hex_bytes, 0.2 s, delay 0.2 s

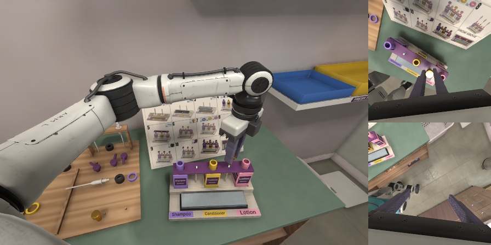R 470 188 -62, 0 100 0, 90 0 -44, 128. L 153 396 332, 0 100 0, 74 0 67, 24. Base. Head 26 38. Camera 575, 0 62 79, 100 0 0

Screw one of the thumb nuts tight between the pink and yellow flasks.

8008008008008008000007F9804821800800800ED2800800800800800
